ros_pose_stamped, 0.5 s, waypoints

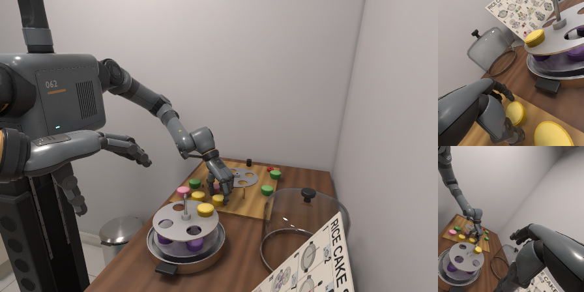R 435 -290 332, 25 44 -86, 44 75 50, 96, tips 17 -13 122, 29 106 123, 6 107 125, -18 107 121. L 521 169 43, 1 0 -100, -86 51 -1, 39, tips 17 -8 124, 27 -84 125, 6 -44 75, -13 -40 66. Base. Camera 705 -627 544, -22 91 -35, 97 24 1
right_pose: {position: {x: 0.4354, y: -0.2896, z: 0.3320}, orientation: {x: 0.252, y: 0.932, z: 0.253, w: 0.067}}
right_gripper: {position: 0.0960}
right_thumb: {thumb_x: 0.0168, thumb_y: -0.0127, thumb_z: 0.1219}
right_index: {index_x: 0.0291, index_y: 0.1060, index_z: 0.1235}
right_middle: {middle_x: 0.0056, middle_y: 0.1070, middle_z: 0.1246}
right_ring: {ring_x: -0.0180, ring_y: 0.1068, ring_z: 0.1211}
left_pose: {position: {x: 0.5213, y: 0.1693, z: 0.0430}, orientation: {x: -0.497, y: 0.868, z: -0.004, w: 0.005}}
left_gripper: {position: 0.0394}
left_thumb: {thumb_x: 0.0167, thumb_y: -0.0080, thumb_z: 0.1237}
left_index: {index_x: 0.0269, index_y: -0.0838, index_z: 0.1254}
left_middle: {middle_x: 0.0056, middle_y: -0.0439, middle_z: 0.0748}
left_ring: {ring_x: -0.0131, ring_y: -0.0401, ring_z: 0.0663}
base: {forward: 0.0000, left: 0.0000, turn_left: 0.000}

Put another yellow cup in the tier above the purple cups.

right_pose: {position: {x: 0.4353, y: -0.2897, z: 0.3319}, orientation: {x: 0.252, y: 0.932, z: 0.253, w: 0.067}}
left_pose: {position: {x: 0.5215, y: 0.1693, z: 0.0409}, orientation: {x: -0.497, y: 0.868, z: -0.004, w: 0.005}}
left_gripper: {position: 0.0347}
left_thumb: {thumb_x: 0.0167, thumb_y: -0.0110, thumb_z: 0.1237}
left_index: {index_x: 0.0269, index_y: -0.0798, index_z: 0.1254}
left_middle: {middle_x: 0.0056, middle_y: -0.0441, middle_z: 0.0748}
left_ring: {ring_x: -0.0133, ring_y: -0.0403, ring_z: 0.0656}
base: {forward: 0.0001, left: 0.0000, turn_left: 0.000}
